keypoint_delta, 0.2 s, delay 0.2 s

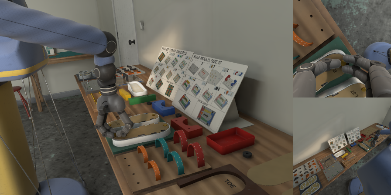R -161 443 889, 2 100 1, -95 1 32, 2, tips 0 -14 158, 15 11 160, -15 10 159. Base. Camera 474, -3 32 95, 100 9 0

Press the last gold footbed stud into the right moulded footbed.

R500500499496500501504500498t500502499i500498499m500499500 B500500500
